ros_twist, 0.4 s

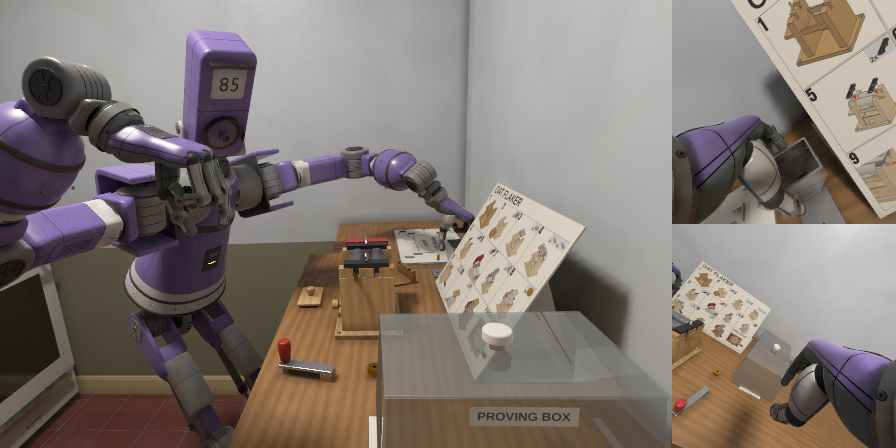R 487 -340 319, 19 9 -98, 89 41 20, 17, tips 15 24 124, 15 69 125, 7 43 74, -10 40 66. L 580 408 82, 0 0 -100, -86 -52 0, 74, tips 15 -2 125, 23 -91 125, 6 -91 125, -10 -40 66. Base. Camera 911 -657 437, -55 79 -25, 83 56 -6

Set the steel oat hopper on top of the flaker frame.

right_twist: {linear: {x: 0.000, y: 0.000, z: 0.000}, angular: {x: 0.00, y: 0.00, z: 0.00}}
right_gripper: {position: 0.017}
right_thumb: {thumb_x: 0.000, thumb_y: 0.000, thumb_z: 0.000}
right_index: {index_x: 0.000, index_y: 0.000, index_z: 0.000}
right_middle: {middle_x: 0.000, middle_y: 0.000, middle_z: 0.000}
right_ring: {ring_x: 0.000, ring_y: 0.000, ring_z: 0.000}
left_twist: {linear: {x: 0.000, y: 0.001, z: -0.003}, angular: {x: 0.00, y: 0.00, z: 0.00}}
left_gripper: {position: 0.066}
left_thumb: {thumb_x: 0.000, thumb_y: -0.011, thumb_z: 0.001}
left_index: {index_x: 0.000, index_y: 0.012, index_z: 0.000}
left_middle: {middle_x: 0.000, middle_y: 0.012, middle_z: 0.000}
left_ring: {ring_x: 0.000, ring_y: 0.000, ring_z: 0.000}
cmd_vel: {linear: {x: 0.000, y: 0.000}, angular: {z: 0.000}}
